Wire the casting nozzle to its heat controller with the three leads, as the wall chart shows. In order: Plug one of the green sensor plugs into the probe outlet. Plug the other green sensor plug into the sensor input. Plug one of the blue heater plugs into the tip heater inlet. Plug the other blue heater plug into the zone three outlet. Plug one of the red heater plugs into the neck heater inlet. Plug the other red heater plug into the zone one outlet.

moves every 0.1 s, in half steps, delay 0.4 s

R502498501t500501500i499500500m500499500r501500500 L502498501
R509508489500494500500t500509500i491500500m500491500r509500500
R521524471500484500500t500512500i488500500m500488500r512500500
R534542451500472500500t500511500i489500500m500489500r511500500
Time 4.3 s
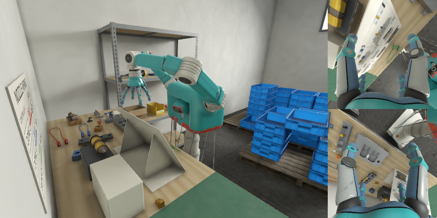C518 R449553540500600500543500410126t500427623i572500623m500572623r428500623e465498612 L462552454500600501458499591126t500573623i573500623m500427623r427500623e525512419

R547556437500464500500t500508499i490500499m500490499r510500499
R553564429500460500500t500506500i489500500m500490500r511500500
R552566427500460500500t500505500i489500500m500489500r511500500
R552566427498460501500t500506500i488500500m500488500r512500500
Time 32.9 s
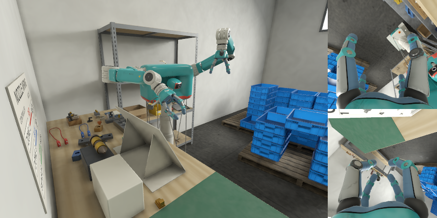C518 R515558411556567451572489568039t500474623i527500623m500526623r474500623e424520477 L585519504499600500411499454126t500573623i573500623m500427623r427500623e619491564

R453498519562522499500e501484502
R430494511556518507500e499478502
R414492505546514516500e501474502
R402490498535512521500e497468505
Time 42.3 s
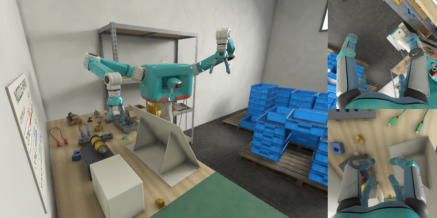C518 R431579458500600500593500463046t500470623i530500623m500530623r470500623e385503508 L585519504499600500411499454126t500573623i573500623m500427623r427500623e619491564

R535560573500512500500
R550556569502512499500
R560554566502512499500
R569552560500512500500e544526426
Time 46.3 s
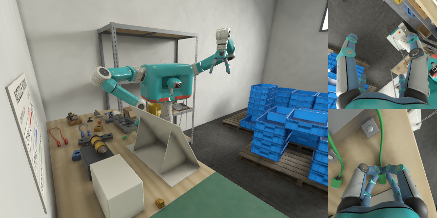C518 R460625500499600509579506439012t500493618i505500616m500518622r481500622e406524484 L585519504499600500411499454126t500573623i573500623m500427623r427500623e619491564

R501460502i495500497m500481489
R499462502m500481490r520500490
R498470501t500503498r519500490
hold
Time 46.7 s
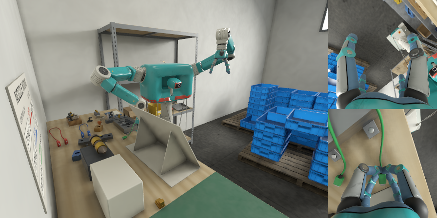C518 R460622501499600509579507439012t500493618i505500617m500518622r481500622e405523485 L585519504499600500411499454126t500573623i573500623m500427623r427500623e619491564

hold
R501498502i496500497m500482490
hold
R489490497498504501500
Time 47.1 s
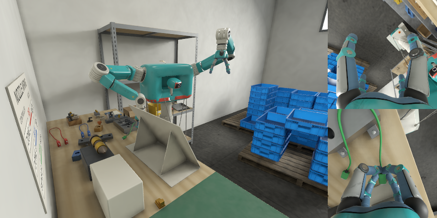C518 R460615501499600509579507439012t500492618i505500617m500518622r481500622e403518487 L585519504499600500411499454126t500573623i573500623m500427623r427500623e619491564

R466480489496508499500m500481490
R443468481493514498500i495500497r520500490
R426460473491520498500
R419458464492522500500
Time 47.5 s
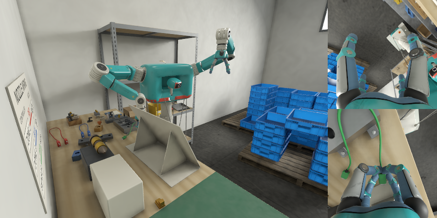C518 R460615501499600509579507439012t500492618i505500616m500518622r481500622e403518487 L585519504499600500411499454126t500573623i573500623m500427623r427500623e619491564

R419462454492522500500
R425470440494522500500
R430476426496522501500
R438482420498522501500
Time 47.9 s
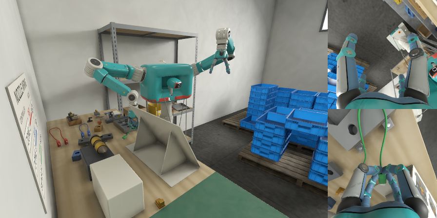C518 R447608495500600504571503430012t500492618i505500616m500518622r481500622e391512498 L585519504499600500411499454126t500573623i573500623m500427623r427500623e619491564

R445486416500524500500
R462490409500524500500
R490496405501524502500
R516502402499524502500e547510431
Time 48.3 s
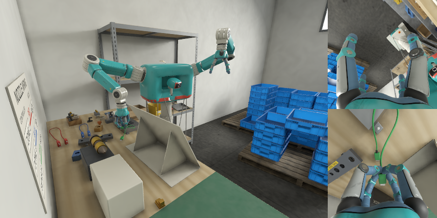C518 R431603482500600500559500419012t500492618i505500616m500518622r481500622e382506512 L585519504499600500411499454126t500573623i573500623m500427623r427500623e619491564

R538506406498524501500
R548508410498522501500
R551514415500522500500
R551516415500522500500
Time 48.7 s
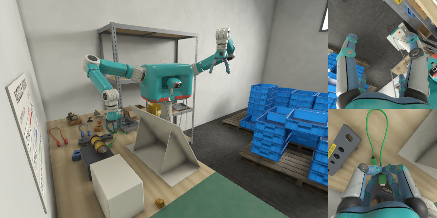C518 R425602462500600501543501410012t500492618i505500616m500518622r481500622e384507508 L585519504499600500411499454126t500573623i573500623m500427623r427500623e619491564

R554516417498522501500
R550520426500528500500
R540526443503538497500
R532532458504546493500
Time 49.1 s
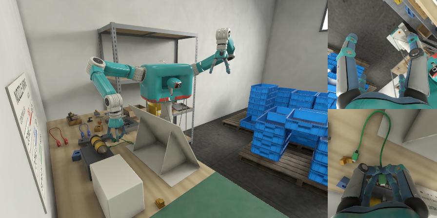C518 R436604442500600501527501404012t500492618i505500616m500518622r481500622e397511493 L585519504499600500411499454126t500573623i573500623m500427623r427500623e619491564

R526534468506550490500e545536477
R521526478504540493500
R509512489501520498500
hold
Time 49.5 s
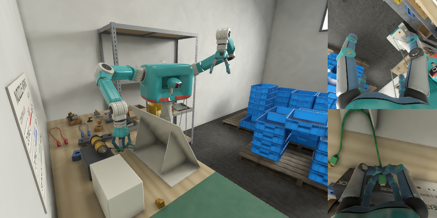C518 R446610428502600503503503400012t500492618i505500616m500518622r481500622e412519482 L586519504499600500411499454126t500573623i573500623m500427623r427500623e619491564

hold
R499496502
hold
hold
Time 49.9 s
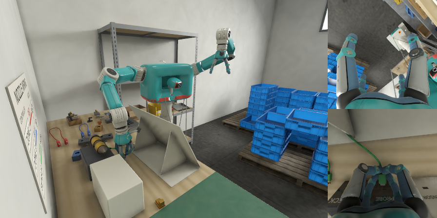C518 R450615424506600505481506402012t500492618i505500616m500518622r481500622e419525478 L586519504499600500411499454126t500573623i573500623m500427623r427500623e619491564

hold
hold
R491500490497500503500
R484502481494500508500
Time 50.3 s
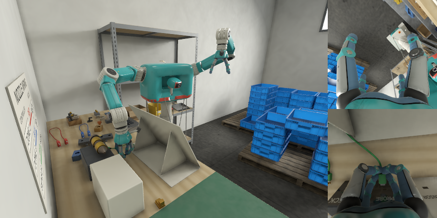C518 R449615424506600504481506402012t500492618i505500616m500518622r481500622e419525478 L586519504499600500411499454126t500573623i573500623m500427623r427500623e619491564

R488502487496500507500
hold
hold
hold
hold
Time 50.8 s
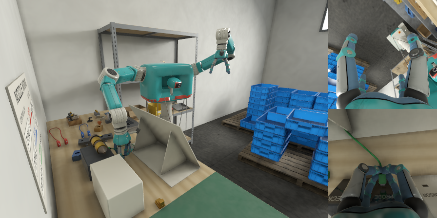C518 R448616422504600502481503402012t500492618i505500616m500518622r481500622e420525478 L585519504499600500411499454126t500573623i573500623m500427623r427500623e619490564

R496498499
R493498498
R493498496
R493496496
R493496498
